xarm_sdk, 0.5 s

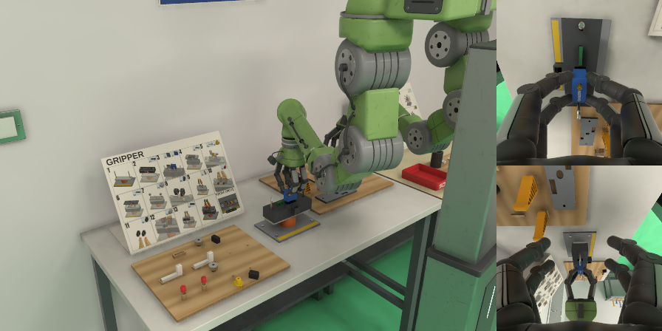R 416 -207 191, 6 45 -89, -99 13 0, 76, tips 18 -46 146, 18 46 146, -18 46 146, -18 -46 146. L 444 9 131, 0 0 -100, 99 -13 0, 14, tips 18 15 145, 18 -15 146, -18 -15 146, -18 15 146. Base. Camera -383 977 762, 67 -63 -40, -69 -72 -2
right.set_servo_cartesian([416.4, -206.8, 191.3, -179.8, 27.0, -97.2])
right.set_gripper_position(515)
right.move_thumb(18.4, -46.3, 146.3)
right.move_index(18.4, 46.1, 146.5)
right.move_middle(-18.4, 46.1, 146.4)
right.move_ring(-18.4, -46.1, 146.2)
left.set_servo_cartesian([444.0, 9.1, 131.2, -179.8, 0.2, 82.7])
left.set_gripper_position(96)
left.move_thumb(18.3, 15.2, 145.5)
left.move_index(18.4, -15.1, 145.7)
left.move_middle(-18.4, -15.2, 145.6)
left.move_ring(-18.4, 15.2, 146.0)
base.move(0.0, 0.0, 0.0)

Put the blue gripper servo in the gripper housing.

right.set_gripper_position(517)
right.move_thumb(18.4, -46.1, 146.3)
right.move_index(18.4, 46.7, 146.4)
right.move_middle(-18.4, 46.7, 146.3)
right.move_ring(-18.4, -45.6, 146.0)
left.set_servo_cartesian([444.3, 9.5, 123.3, -180.3, 0.5, 82.2])
left.set_gripper_position(1)
left.move_thumb(18.3, 1.9, 139.5)
left.move_index(18.4, 5.1, 136.0)
left.move_middle(-18.4, 5.2, 136.5)
left.move_ring(-18.4, -5.5, 136.7)
base.move(0.0, 0.1, 0.0)
